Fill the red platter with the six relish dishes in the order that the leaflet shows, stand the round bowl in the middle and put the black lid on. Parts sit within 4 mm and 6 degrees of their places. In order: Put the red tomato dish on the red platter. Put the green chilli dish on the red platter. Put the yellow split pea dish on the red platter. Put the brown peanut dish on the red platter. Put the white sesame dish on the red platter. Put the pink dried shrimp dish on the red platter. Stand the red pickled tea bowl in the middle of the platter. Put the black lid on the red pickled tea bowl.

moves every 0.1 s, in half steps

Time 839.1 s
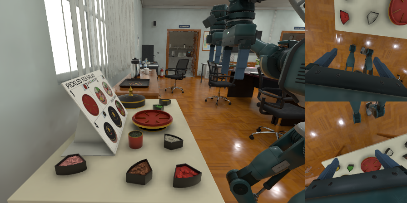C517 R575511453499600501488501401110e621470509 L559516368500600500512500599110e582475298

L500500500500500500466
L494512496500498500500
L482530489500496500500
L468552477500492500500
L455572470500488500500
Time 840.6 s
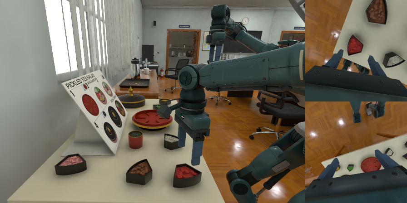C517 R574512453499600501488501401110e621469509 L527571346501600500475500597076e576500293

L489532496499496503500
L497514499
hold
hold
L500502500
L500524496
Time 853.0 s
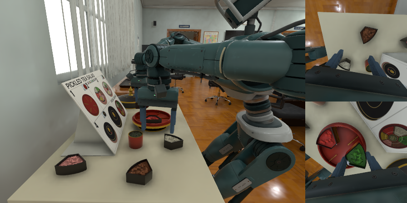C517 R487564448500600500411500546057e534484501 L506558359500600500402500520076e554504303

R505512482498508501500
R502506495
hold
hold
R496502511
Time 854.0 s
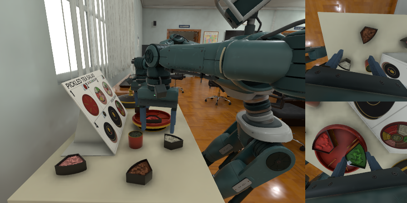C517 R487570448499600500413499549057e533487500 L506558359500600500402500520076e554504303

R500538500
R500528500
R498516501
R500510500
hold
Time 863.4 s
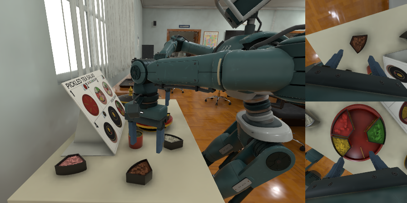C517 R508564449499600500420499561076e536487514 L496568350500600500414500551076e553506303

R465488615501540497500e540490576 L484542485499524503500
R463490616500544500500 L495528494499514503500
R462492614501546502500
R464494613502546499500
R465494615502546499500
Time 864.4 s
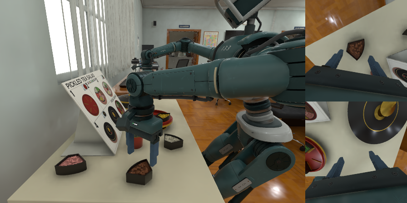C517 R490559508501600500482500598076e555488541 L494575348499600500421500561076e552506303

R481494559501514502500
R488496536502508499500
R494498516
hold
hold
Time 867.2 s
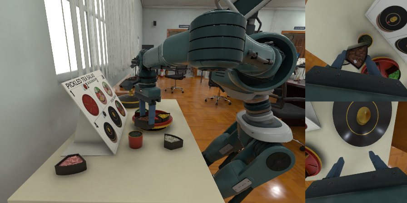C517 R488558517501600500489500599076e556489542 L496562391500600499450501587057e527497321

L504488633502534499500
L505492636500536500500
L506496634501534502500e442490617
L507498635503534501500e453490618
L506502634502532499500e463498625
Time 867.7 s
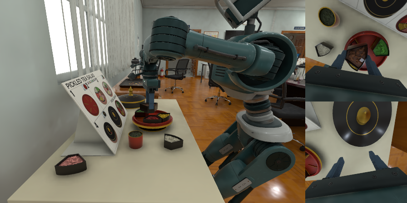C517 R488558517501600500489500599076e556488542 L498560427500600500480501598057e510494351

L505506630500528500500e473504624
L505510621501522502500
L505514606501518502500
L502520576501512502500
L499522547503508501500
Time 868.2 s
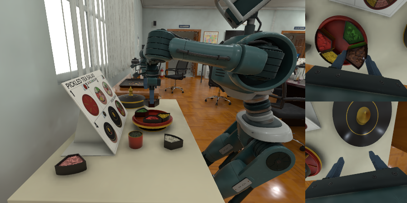C517 R488558517501600500489500599076e556489542 L499564454500600499497501600057e506497380

L498516521
hold
L498500501
hold
L499500498
L505502491
L510506482498502501500
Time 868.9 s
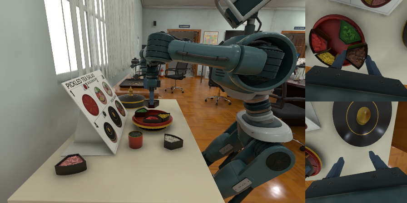C517 R488558517501600500489500599076e556489542 L499566455500600500497500600057e506498382

L507510486
L502514495
L502528499499500498500
L502540499
L500538500
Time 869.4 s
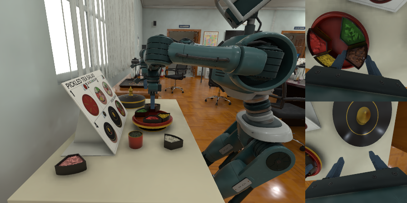C517 R488558517501600500489500599076e556489542 L500572453500600499498501600057e506501381

L500528500
L500516500
L500508500
hold
L500502500
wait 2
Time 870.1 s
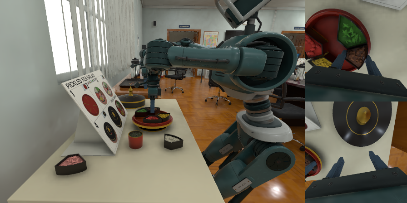C517 R488558517501600500489500599076e556489542 L500576453500600499498501600057e506504381

L500502500500500500510
L500502500500500500507
hold
hold
L500486500500500500512
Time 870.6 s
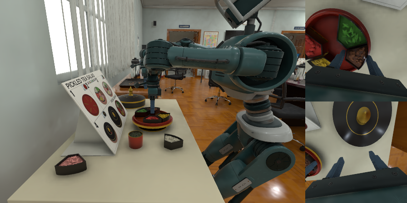C517 R488558517501600500489500599076e556489542 L500576453501600499498501600064e506504381

L499464498
L506450475501504502500
L520452438500512500500
L533464404500520500500e507466404
L538480386500530500500
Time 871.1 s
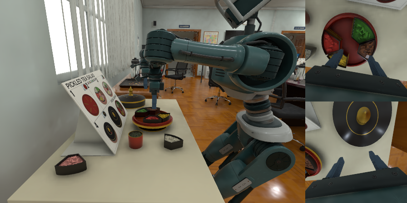C517 R488558517501600500489500599076e556489542 L504566442500600500506500600076e506497369

L538494377499536498500
L539504374499540498500
L540512376499542498500
L542516375499542498500
L539520383499536498500
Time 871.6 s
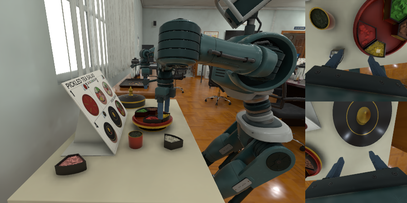C517 R488558517501600500489500599076e556489542 L514567410499600501541500591076e516498336

L536526396499530498500e568516403
L527530419499522498500
L517532446498514501500
L510526469498508501500
L506514489
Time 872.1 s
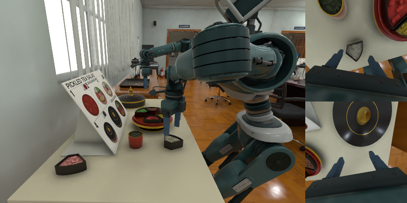C517 R488558517501600500489500599076e556489542 L521574391499600500557500583076e529502319

hold
hold
hold
L497522495499500498500
L496544491
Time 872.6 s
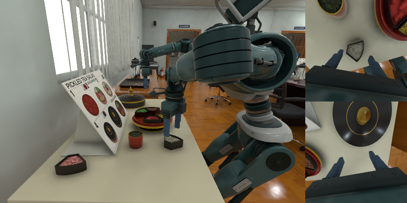C517 R488558517501600500489500599076e556489542 L521576390500600500557500582076e529503319

L497548493
L499536498500500500460
L500522500500500500460
L500512500500500500460
L500504500500500500460
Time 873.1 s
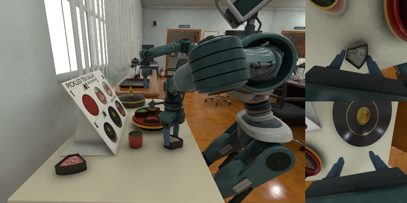C517 R488558517501600500489500599076e556489542 L520585390501600500557500582059e528507319

L500502500500500500460
L500502500500500500490
L500502500500500500490
L500502500500500500490
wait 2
L498478501500496500500
L497452503500488500500
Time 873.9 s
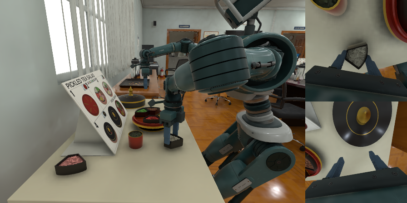C517 R488558517501600500489500599076e556489542 L520582390500600500555500584057e528506319

L489432514500462500500e497466503
L480428524500434500500
L470436536500418500500
L466450542500412500500
L464462545500408500500e468476545
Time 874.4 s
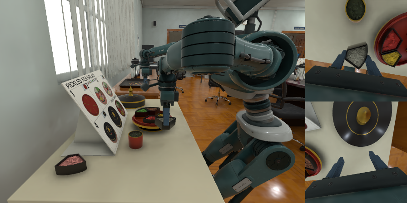C517 R488558517501600500489500599076e556488542 L513566398500600500493500600057e525499324

L465472544500408500500e470476545
L465478544500408500500e472482544
L464482545501410502500e473484546
L464490545501410502500
L464492545501410502500
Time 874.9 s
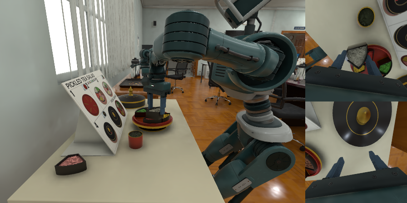C517 R488558517501600500489500599076e556489542 L504561410500600500422500562057e517494336

L464494545500408500500
L463494548500408500500
L462498551501410502500e479490554
L458502552501410502500e480490558
L457506550501418502500e482496557
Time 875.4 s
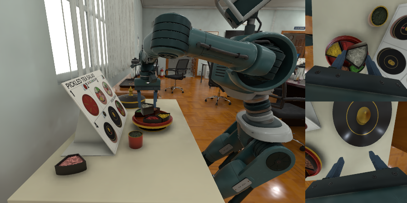C517 R488558517501600500489500599076e556489542 L494561423500600501401500485057e511492349

L461512549501428502500e483504554
L469522538501444502500e486508546
L479526527500460500500
L490518511500478500500
L495506504
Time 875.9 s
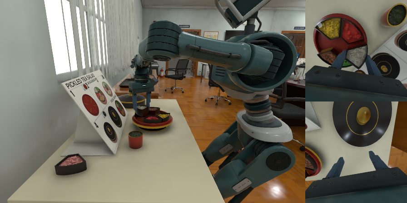C517 R488558517501600500489500599076e556488542 L488565430500600500414500448057e508494360

hold
hold
L502508499500502500500
L503520501
L503534501
L500542500
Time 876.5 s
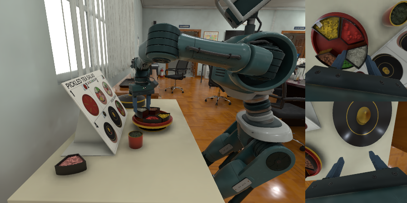C517 R488558517501600500489500599076e556488542 L488569430500600500414500449057e507496360

L500538500
L500528500
L500516500
L500508500
L500504500
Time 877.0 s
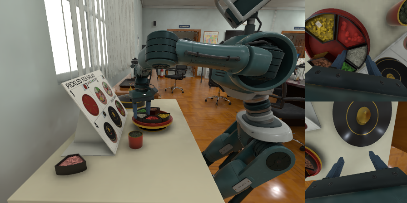C517 R488558517501600500489500599076e556488542 L488576430500600501414500449057e507500361

hold
hold
L500502500500500500510
L500502500500500500507
hold
hold
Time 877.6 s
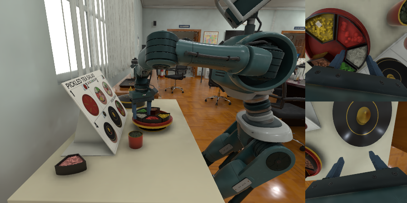C517 R488558517501600500489500599076e556488542 L488576430500600501414500449064e507500361

L500488500500500500512
L500470500
L498448496500498500500
L492426488500490500500
L484414474500480500500
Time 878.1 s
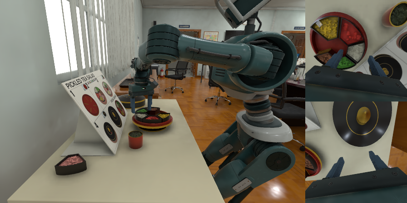C517 R488558517501600500489500599076e556488542 L487566429500600501415500447076e508495359

L475412459500472500500
L470420454499470498500
L471430456497472499500e517464475
L477442464498478501500
L483456473500486500500
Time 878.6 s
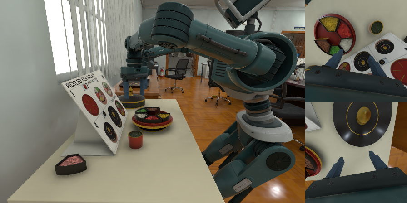C517 R488558517501600500489500599076e556489542 L481546419500600500431500428076e512486351

L490472483499492498500
hold
hold
hold
hold
B501502500
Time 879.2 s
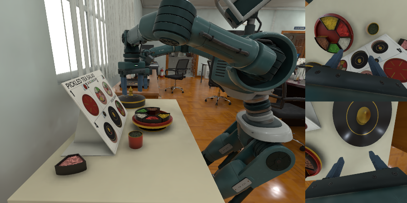C517 R488558517501600500489500599076e556489542 L479543416500600500433500426076e513485350

B504507500
B507515500
B511523500
B514529500
B515532500
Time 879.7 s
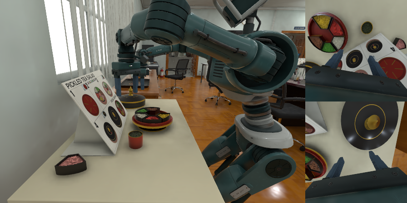C517 R482558509501600500489500599076e550489535 L474543409500600500433500426076e507485342

B515532500
B515530500
B513527500
B510521500
B507514500
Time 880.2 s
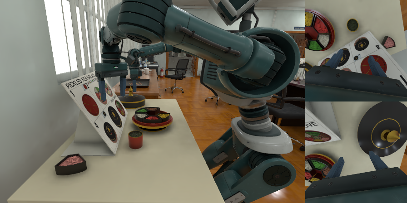C517 R471558496501600500489500599076e540489521 L463543395501600500433500426076e497485329

hold
hold
hold
hold
hold
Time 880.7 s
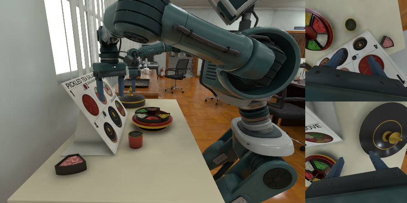C517 R471558495501600500489500599076e539489520 L463543394500600500433500426076e496485328

L487508482500498500500
L480512461500496500500
L493514426499492498500
L517512402498488496500
L530510383498482496500
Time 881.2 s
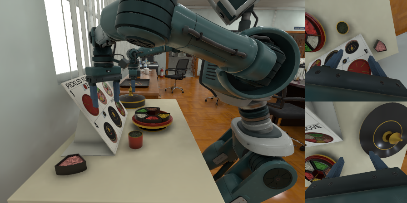C517 R470558495501600500489500599076e539489520 L462545380501600499437500422076e499487317

L531510380497478497500
L514518381496474495500
L488530387497468493500e542520443
L452548405496460491500e511518482
L423558432496450491500
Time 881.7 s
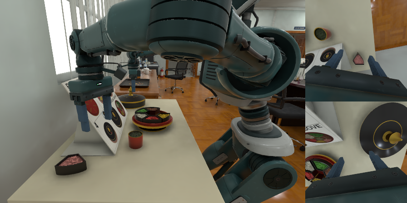C517 R471558494501600500489500599076e539489520 L461552351507600498461501408076e510493300

L403564465495442489500
L398566489495436489500
L410566515497436488500
L433562531500442491500
L465550538501454493500
